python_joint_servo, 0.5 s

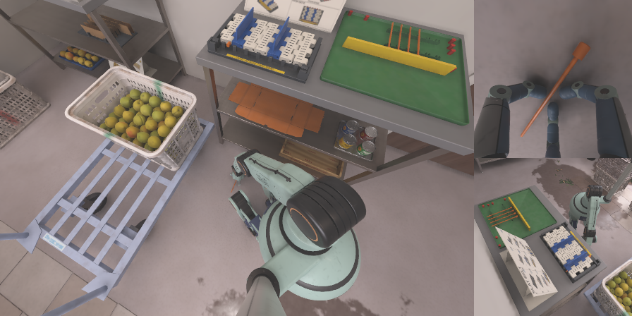R joints 2 117 38 3 10 142, 343 -14 -1, 0 0 -100, -84 -55 0, 22, tips 0 -19 132, 16 10 132, -17 10 132. Torso joints 18. Base. Head -34 68. Camera 71 178 1237, 32 -21 -92, -55 -83 0
arm.servo_j([0.030, 2.049, 0.664, 0.057, 0.181, 2.475])
arm.gripper.move(0.022)
arm.move_thumb(0.000, -0.019, 0.132)
arm.move_index(0.016, 0.010, 0.132)
arm.move_middle(-0.017, 0.010, 0.132)
torso.move(0.018)
base.move(0.000, 0.000, 0.000)
head.move(-0.588, 1.181)

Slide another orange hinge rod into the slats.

arm.servo_j([0.030, 2.055, 0.654, 0.058, 0.186, 2.473])
arm.gripper.move(0.007)
arm.move_thumb(0.000, -0.011, 0.133)
arm.move_index(0.011, 0.006, 0.133)
arm.move_middle(-0.011, 0.006, 0.133)
head.move(-0.586, 1.180)
